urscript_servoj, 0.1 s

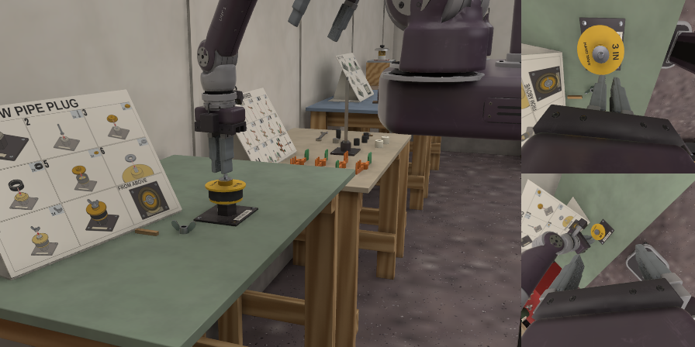R joints -4 -18 6 144 0 23 -136, 333 -169 397, 43 3 -90, -57 -76 -30, 94. L joints -28 67 -6 84 1 35 107, 489 -38 121, -1 -1 -100, -99 16 1, 13. Torso joints 866. Base. Camera -20 970 395, 37 -89 -25, -92 -38 -1
servoj([-0.0760, -0.3180, 0.1031, 2.5107, 0.0000, 0.3969, -2.3736]) # right
rq_move(0) # right
servoj([-0.4814, 1.1725, -0.1106, 1.4723, 0.0172, 0.6122, 1.8753]) # left
rq_move(221) # left
set_torso([0.866])
set_base([0.000, 0.000, 0.0000])

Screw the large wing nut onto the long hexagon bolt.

servoj([-0.0767, -0.3181, 0.1031, 2.5107, -0.0018, 0.3969, -2.3715]) # right
servoj([-0.4563, 1.1572, -0.0946, 1.4994, 0.0156, 0.5856, 1.6862]) # left
set_base([0.000, 0.000, -0.0001])
